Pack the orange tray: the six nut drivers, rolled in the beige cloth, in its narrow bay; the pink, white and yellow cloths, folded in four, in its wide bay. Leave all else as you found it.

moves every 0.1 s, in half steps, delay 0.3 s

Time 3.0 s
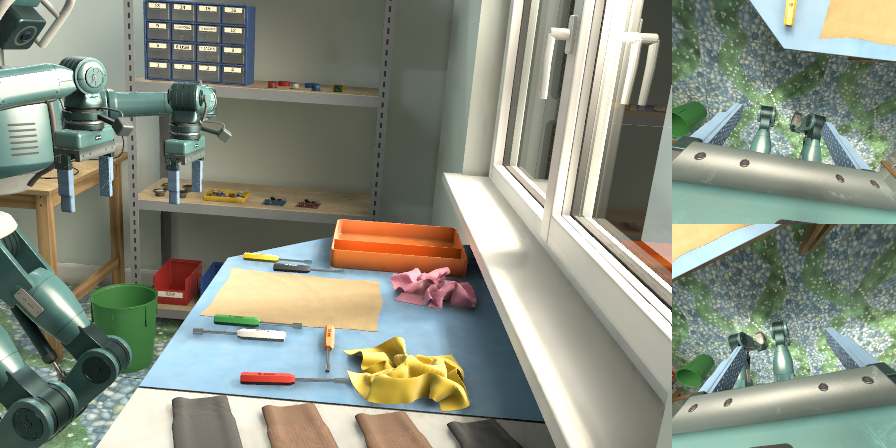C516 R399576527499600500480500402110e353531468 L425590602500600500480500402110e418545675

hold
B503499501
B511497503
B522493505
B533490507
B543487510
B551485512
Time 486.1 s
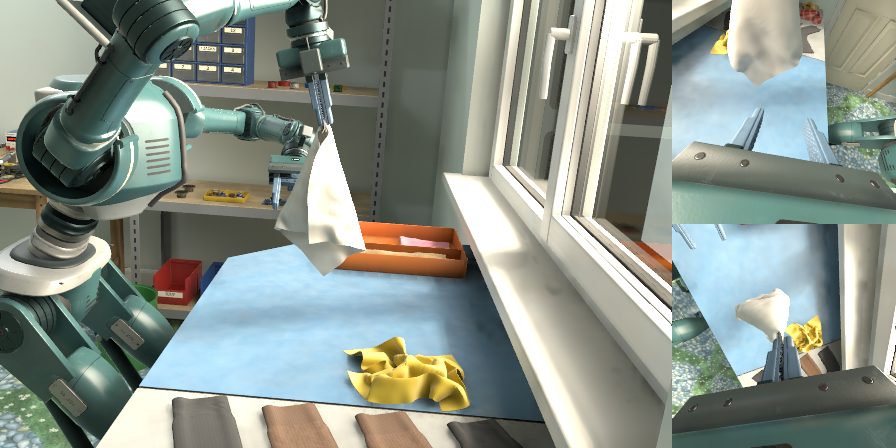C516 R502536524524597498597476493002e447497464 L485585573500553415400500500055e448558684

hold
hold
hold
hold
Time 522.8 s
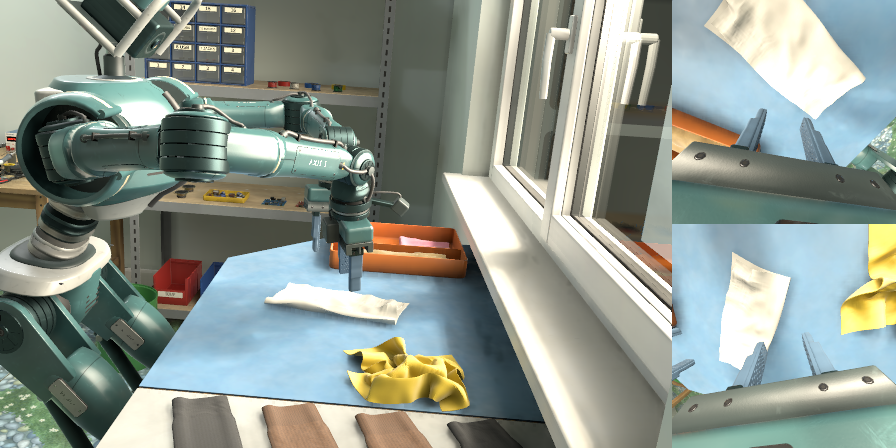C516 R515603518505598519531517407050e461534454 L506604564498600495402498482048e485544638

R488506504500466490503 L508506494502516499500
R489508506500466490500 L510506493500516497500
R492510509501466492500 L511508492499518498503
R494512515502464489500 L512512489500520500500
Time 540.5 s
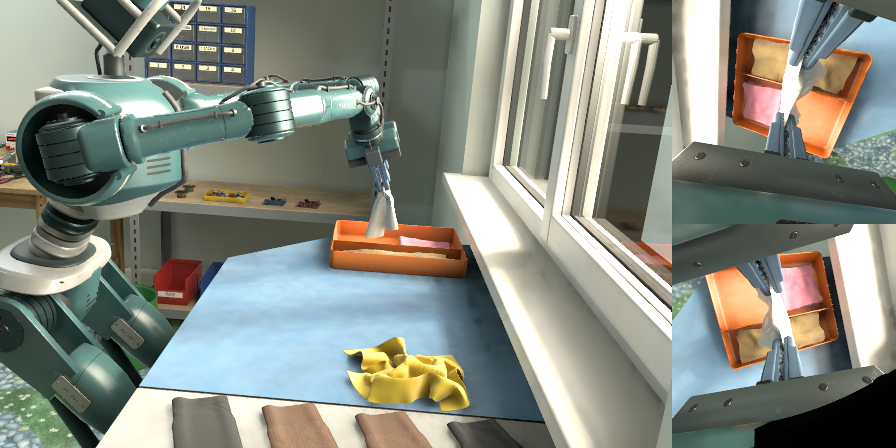C516 R534580602532589533595469492003e477531519 L536580621530595490405531507003e462539674

B501502500
B501508499
B501516499
L500500503 B501523498
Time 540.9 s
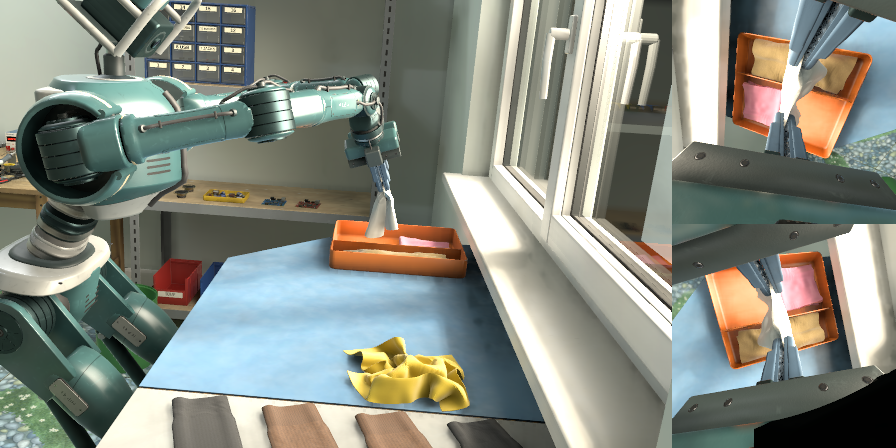C516 R534580602532589533595469492003e477531519 L536580621530595490405531507003e462539674

B502527498
B503529497
B503528497
B502525498
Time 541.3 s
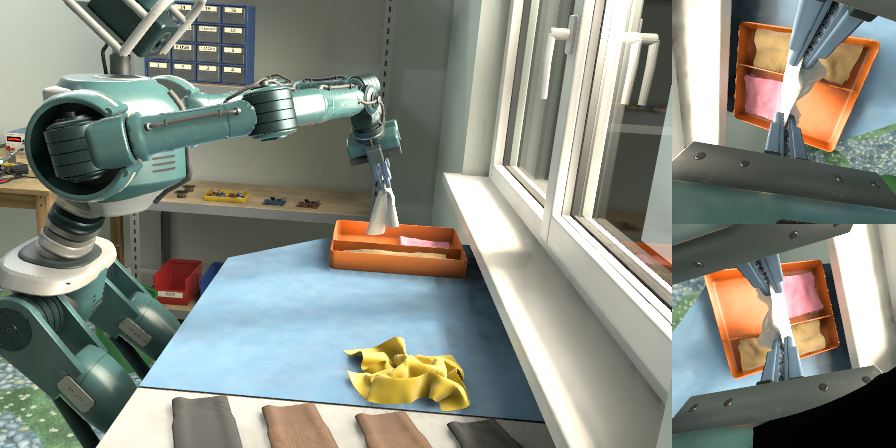C516 R535579609532589533595469492003e478531525 L537580628530595490405531508003e464539680

B501519499
B501511499
hold
hold
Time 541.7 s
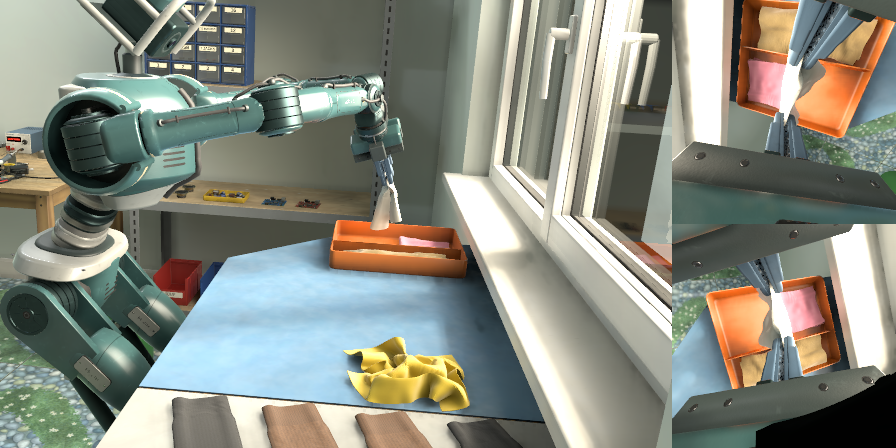C516 R538580620532589533595469491003e479531537 L540580639530595490405531508003e467539692

hold
hold
hold
hold
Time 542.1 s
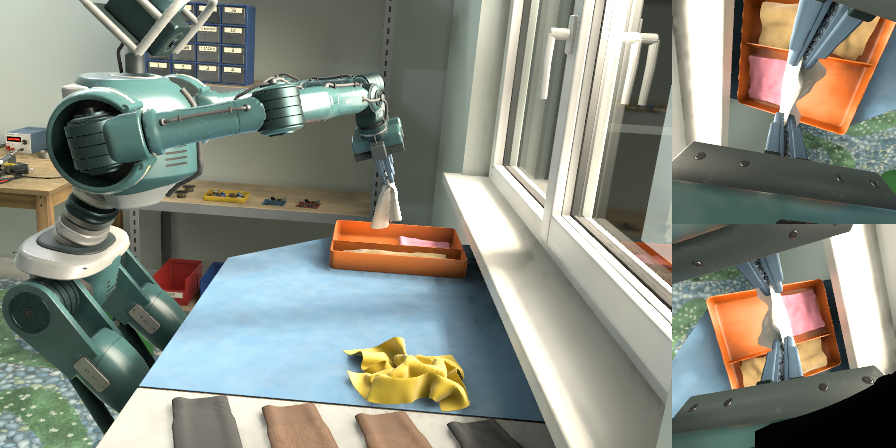C516 R538579621532589533595469491003e480531539 L540580641530595490405531508003e467539694

hold
hold
hold
R528508501499498496500 L528508501499498496500
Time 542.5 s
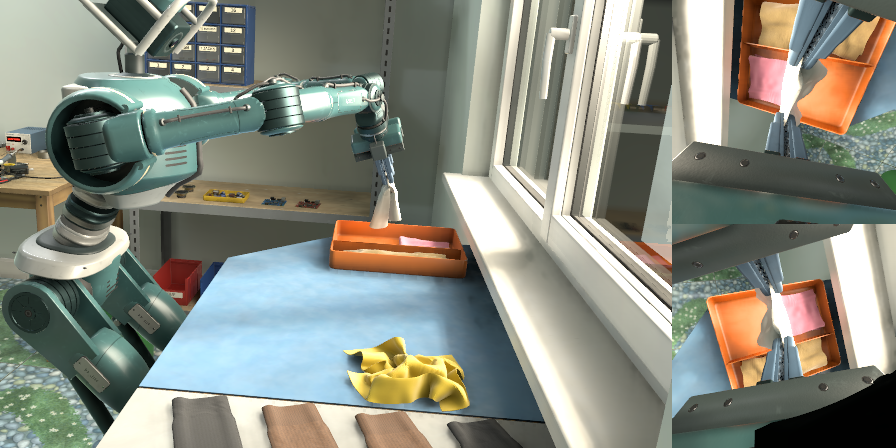C516 R538580621532589533595469491003e480531539 L540580641530595490405531508003e467539694

R556518500500498493500 L554518502500498493500
R564524502500498493500 L561524501500498493500
R557522502500498490500 L554522502500496490500
R546522500500498490500 L544522502500498490500
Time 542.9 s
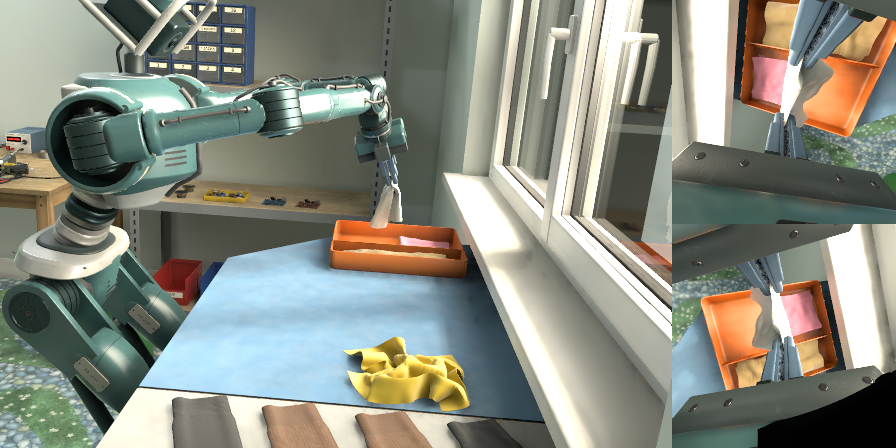C516 R540580621533588533594468492003e480532541 L542580641532594490406532508003e468539693

R538526501500498493500 L536526501500498493500
R527530499498500494500 L527530499500498493500
R517532499500500493500 L517532499500500493500
R510530500500500493500 L509530498
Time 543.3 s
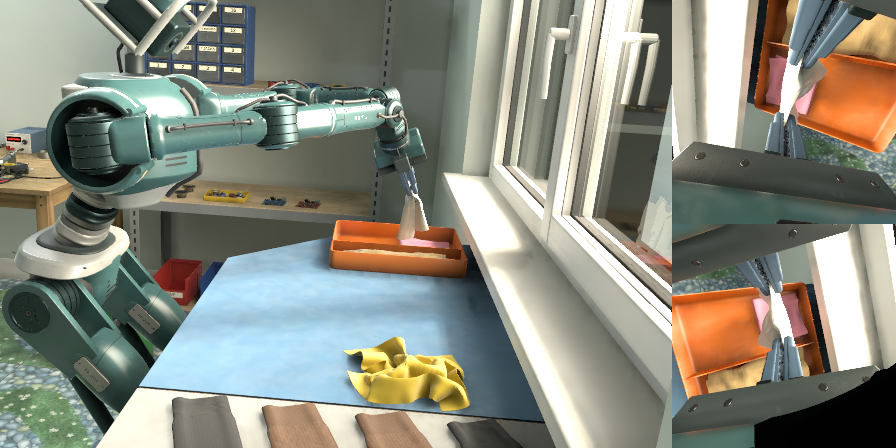C516 R553586621538586534592462494003e478539550 L555586641538592490408538506003e473542689

R504530499499500496500 L503530500499500496500
R488524501 L488524501
R471518502500500497500e518490454 L470518503500500497500e481498525
R457514503e517476449 L457514503500500497500
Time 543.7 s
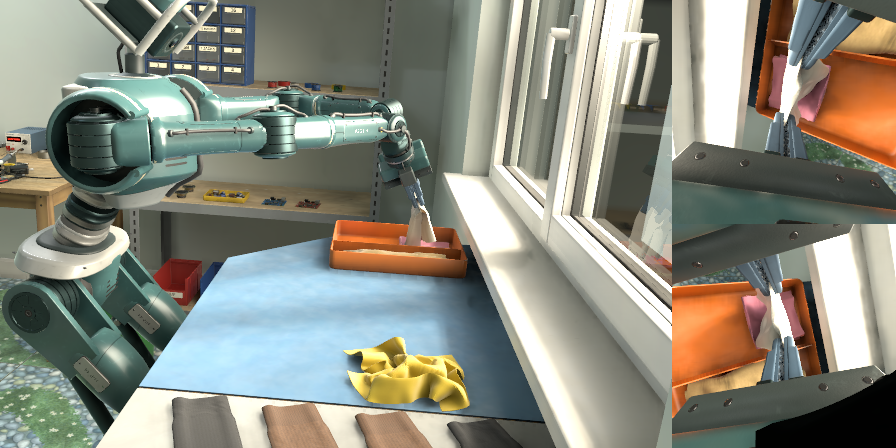C516 R557593621541585533591458494003e477544554 L558593641541591490409542506003e474545688

R450516503500500497500 L451516505
R451520502 L452522504499500498500
R456522501499500498500 L457522503
R457524503 L460524503500500497500
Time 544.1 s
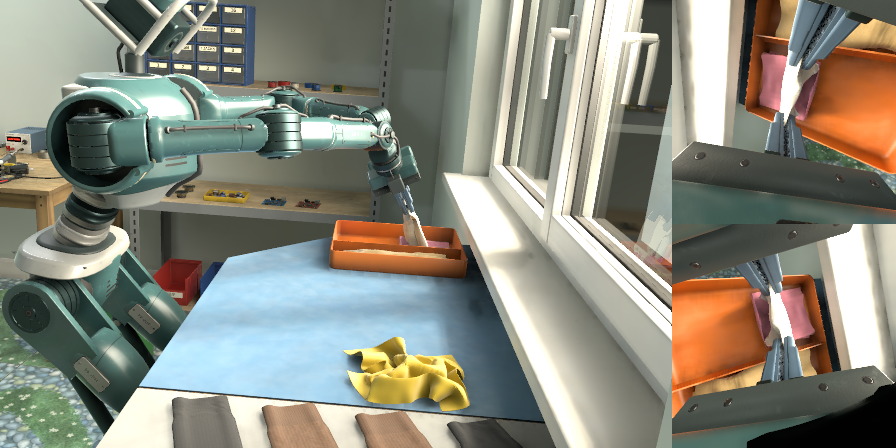C516 R550597622543584533590456494003e480543546 L551597641543589490410544506003e470546692

R460526503 L461526505
R462530503 L462530503
R466530501 L464530502
R468532501 L467532503
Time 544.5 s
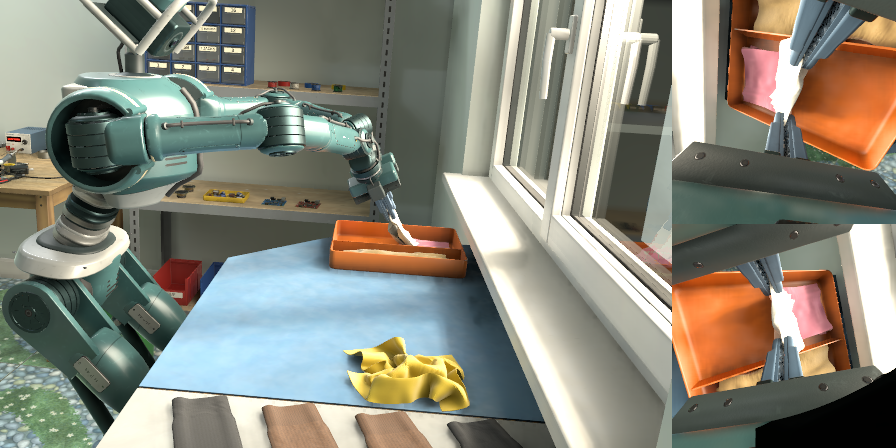C516 R540602622545583533589455494003e481540539 L541602642545589489411546506003e463548698

R470532503e499500498 L471532502
R474532502 L475532504
R478528501 L478530501
R480528500 L481528502
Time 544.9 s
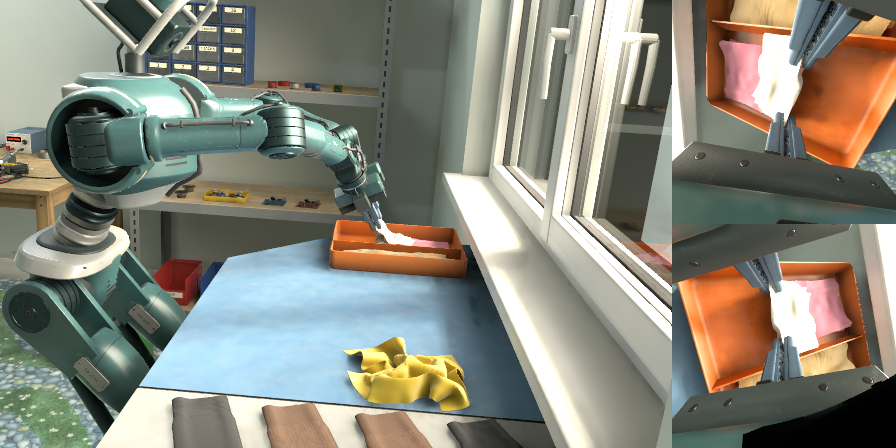C516 R532609623544583533589455494003e481541538 L534609642545589489411546506003e459550702

R483526501 L484526502
R484524502 L486524501
R487522500 L486522501
R490518500 L488518501501500502500
